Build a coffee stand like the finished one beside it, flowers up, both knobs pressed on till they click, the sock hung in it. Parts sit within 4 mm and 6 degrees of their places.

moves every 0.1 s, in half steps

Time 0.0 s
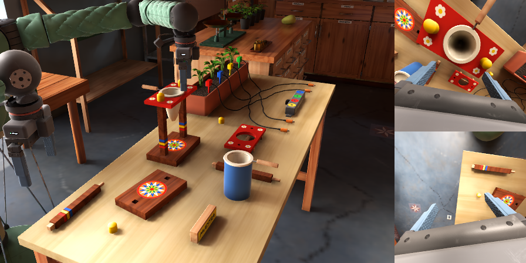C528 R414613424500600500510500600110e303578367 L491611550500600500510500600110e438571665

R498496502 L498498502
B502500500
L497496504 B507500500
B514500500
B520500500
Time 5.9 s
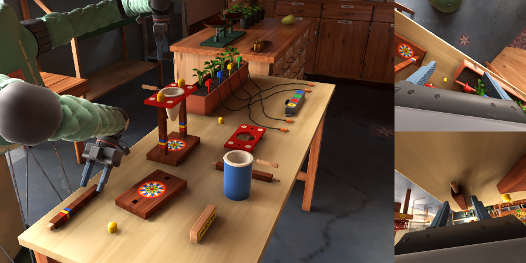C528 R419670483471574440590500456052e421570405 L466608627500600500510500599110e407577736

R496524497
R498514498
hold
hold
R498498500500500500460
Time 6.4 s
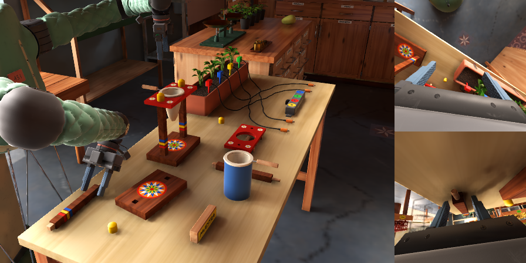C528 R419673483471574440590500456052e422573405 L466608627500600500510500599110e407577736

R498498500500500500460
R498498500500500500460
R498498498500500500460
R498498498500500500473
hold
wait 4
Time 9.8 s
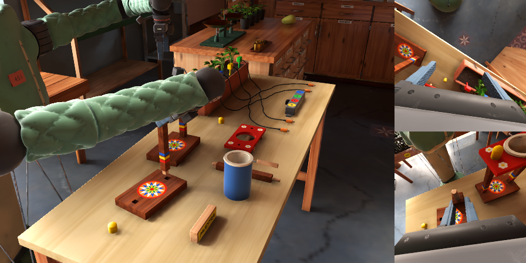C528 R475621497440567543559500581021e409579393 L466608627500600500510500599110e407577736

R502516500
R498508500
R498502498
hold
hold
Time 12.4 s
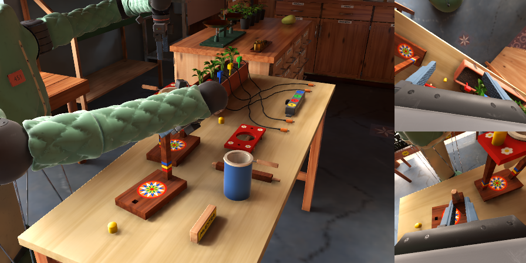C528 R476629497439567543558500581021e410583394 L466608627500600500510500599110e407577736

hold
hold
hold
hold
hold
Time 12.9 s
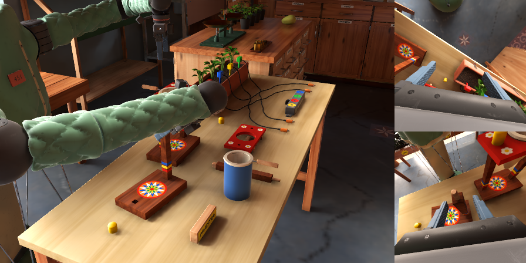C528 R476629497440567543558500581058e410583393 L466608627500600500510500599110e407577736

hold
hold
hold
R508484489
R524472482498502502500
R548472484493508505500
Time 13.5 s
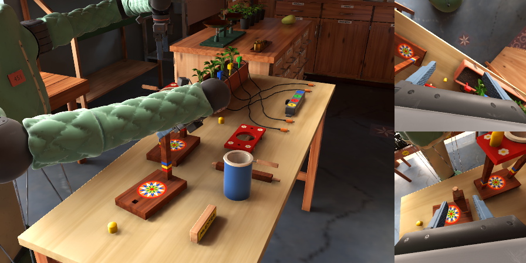C528 R478627495440567543559501581058e411582394 L466608627500600500510500599110e407577736

R565478491486514508500e544488538
R567490500477524512500e549478545
R560498507471534517500
R553500510468540519500
R545504510468540519500
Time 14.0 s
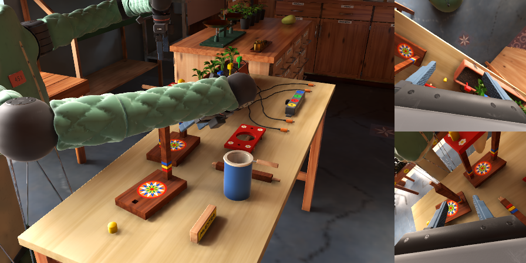C528 R496625496442569543575526561058e420576403 L466608627500600500510500599110e407577736

R545506512466540520500
R542506516466538520500e544478551
R542506518466540520500
R540506517466540518500
R540510517466540518500
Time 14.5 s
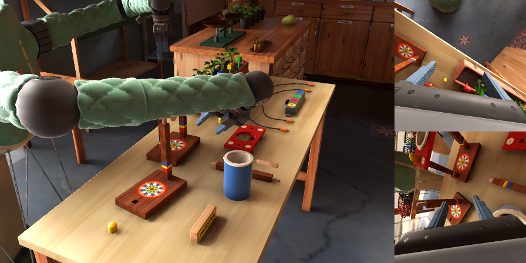C528 R508627500444572542582555515058e429570414 L466608627500600500510500599110e407577736

R540508517466538518500
R540508517466538520500
R539508519466540520494e545486567
R537508521468538519500
R539508521466538518500
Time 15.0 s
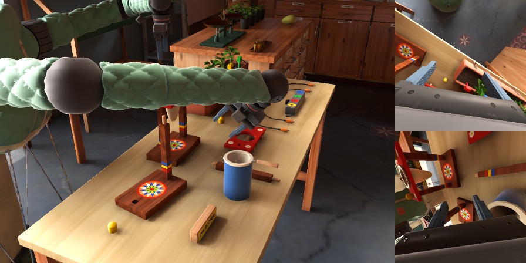C528 R520630506445574539567567467058e438564428 L466608627500600500510500599110e407577736

R538510517466540518500
R538510515466540518500
R539512511468538519500
R541512509466538520500
R538514503466538520500e540516584
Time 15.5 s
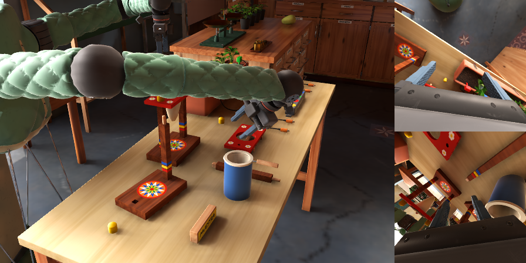C528 R531633510445576535538560430052e447563444 L466608627500600500510500599110e407577736

R539516499466540518500
R535518488468538519500
R528524481468538519500
R518532481466538518500
R511538486466538518500
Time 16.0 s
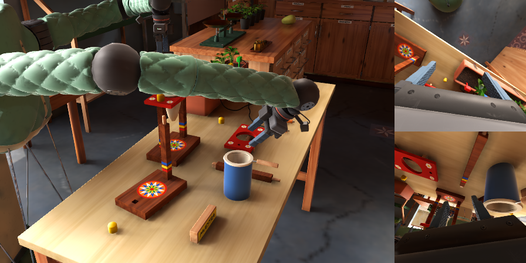C528 R541641508443576531492533406052e453567457 L466608627500600500510500599110e407577736

R508546491468538521500
R505552493468538519500e523574551
R501564494471534517500e518582546
R499570492477526514500
R499560496486514508500
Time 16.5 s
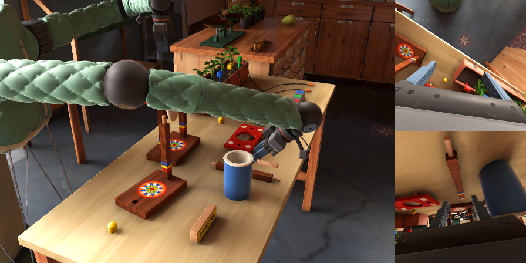C528 R544657506440574530458502409052e456580465 L466608627500600500510500599110e407577736

R496540499
R494520499
hold
hold
hold
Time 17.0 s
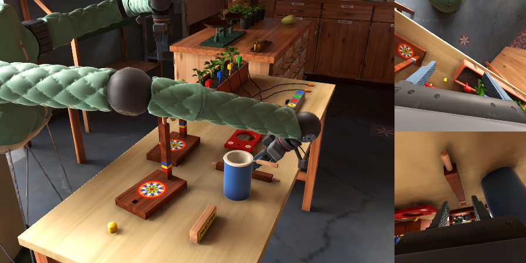C528 R543663506440574529457500410052e457583466 L466608627500600500510500599110e407577736

R496510497
R496524497
R496532499
R496532499
R494526499
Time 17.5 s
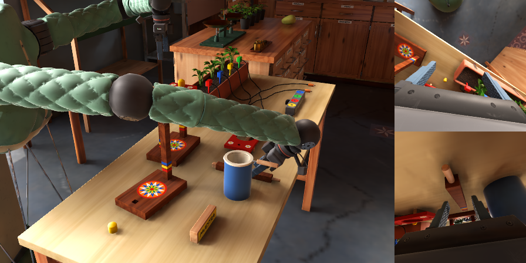C528 R544669506440574529457500410052e457588468 L466608627500600500510500599110e407577736

R494516499
R494504499
hold
hold
R496496497500500500460
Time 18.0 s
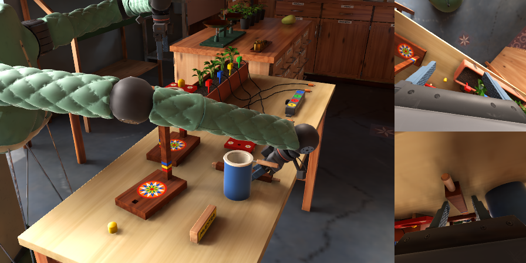C528 R543673506440574529457500410052e457590468 L466608627500600500510500599110e407577736

R496498497500500500460
R496498499500500500460
hold
R494496499500500500470
hold
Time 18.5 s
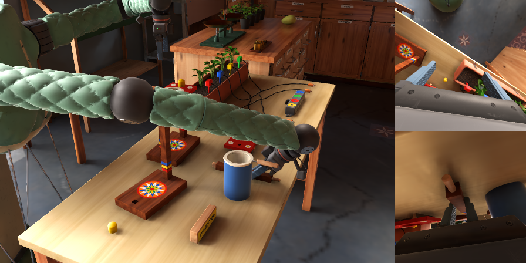C528 R544673506439574529457500410021e457590469 L466608627500600500510500599110e407577736

hold
hold
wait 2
R494478497
R494456497500500498500
R496426497501496492500
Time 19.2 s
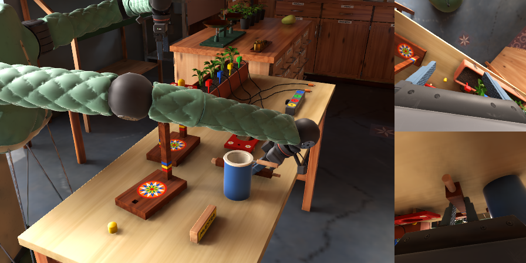C528 R543667506440575529457501410021e457587466 L466608627500600500510500599110e407577736

R495402495504492487500e494440489
R491390492506486477500
R487394492508478469500
R482400489509476463500
R474412485511476463500
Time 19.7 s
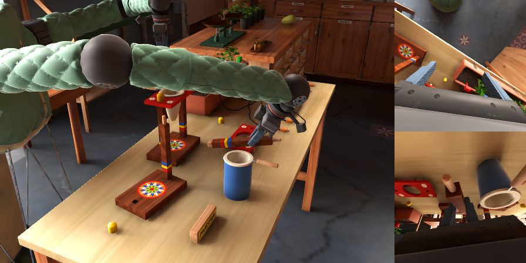C528 R540640504458587525477516404021e449560450 L466608627500600500510500599110e407576736

R461422479511476463500e451430432
R450440475510476465500e448444430
R438460473508476465500
R426480468509476463500
R419494463511476463500
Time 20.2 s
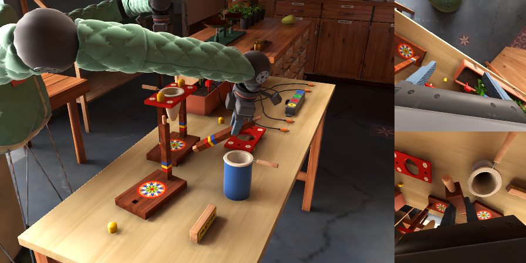C528 R524629497485595526507527404021e429542424 L466608627500600500510500599110e407577736

R416498460511474461500
R416496460511474461500
R418490459511474463500e409516408
R420486459511474463500e406524414
R418482459509474461500e398534414
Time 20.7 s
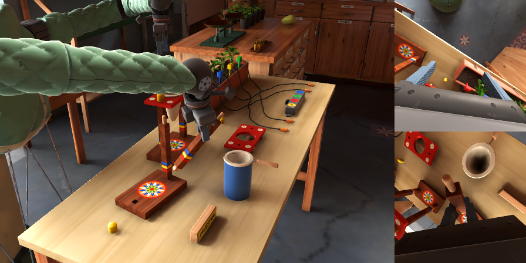C528 R502627486513593535541527413021e400543395 L466608627500600500510500599110e407577736

R418480457509474461500e391546417
R418480457511472461500e388558423
R418486459511474461500e383568428
R413492462511474461500e381574438
R410498468511474463500
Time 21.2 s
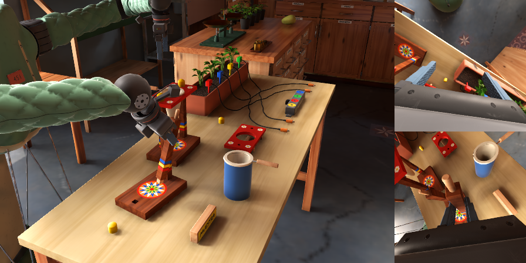C528 R482624476534581548567515428021e365559372 L466608627500600500510500599110e407577736

R408502471508476465500
R401512472508478469500
R403520472506482477500
R426526481504490487500
R453524490
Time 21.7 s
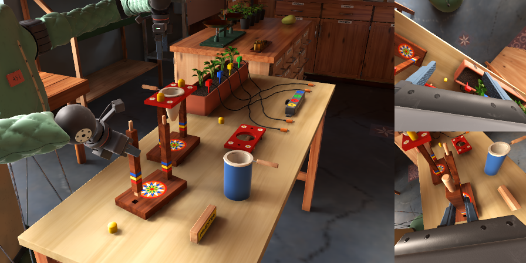C528 R458628468543567560581500441021e330582364 L466607627500600500510500599110e407577736

R478522496500498500500
R492516501
R498506502
hold
hold
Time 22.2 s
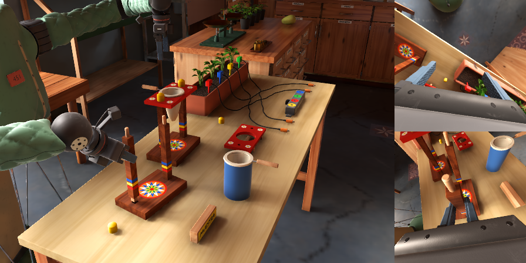C528 R455633467543567560581500442021e327584364 L466608627500600500510500599110e407577735

hold
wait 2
R497498504
R497498506
hold
hold
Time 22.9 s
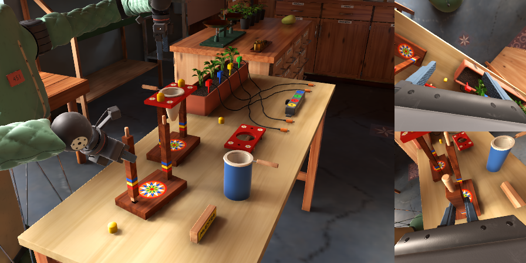C528 R455633468543567560581500442021e327584364 L466608627500600500510500599110e407577736

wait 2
R500498502
R502502502
R500506502
R498506502
R498506502
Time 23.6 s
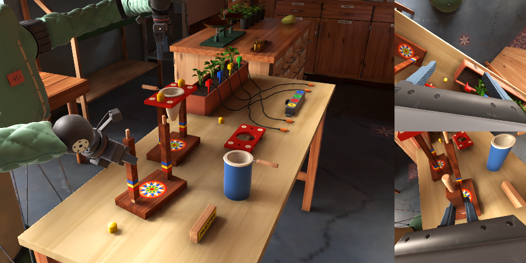C528 R455634468543567560581500442021e328584364 L466608627500600500510500599110e407577736

R498508502
R498508500
R498508500
R498508502
R498508502
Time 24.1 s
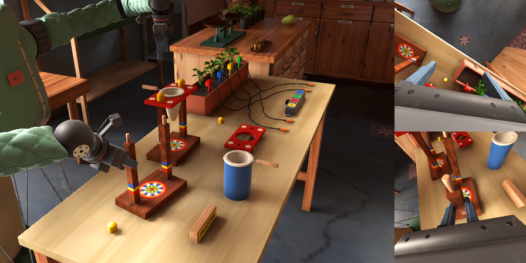C528 R455638468543567560581500442021e328584364 L466608627500600500510500599110e407577736

R498508502
hold
R498496502
hold
hold
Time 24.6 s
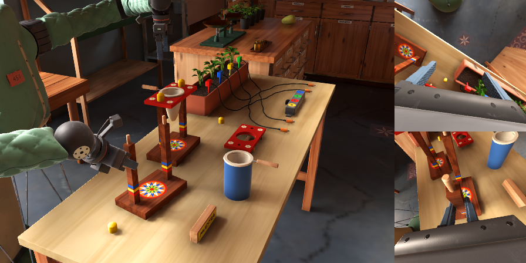C528 R455638468543567560581500442021e328584364 L466608627500600500510500599110e407577735

hold
hold
hold
R498498500500500500537
hold
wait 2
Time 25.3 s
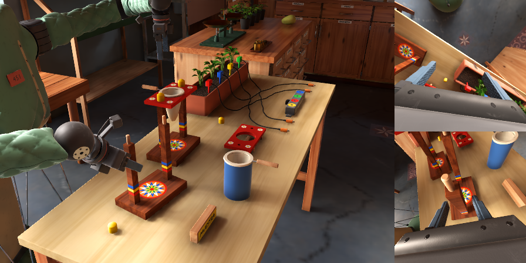C528 R455638468543567561581501442059e328585364 L466608627500600500510500599110e407577736

hold
hold
hold
hold
hold
R490482490
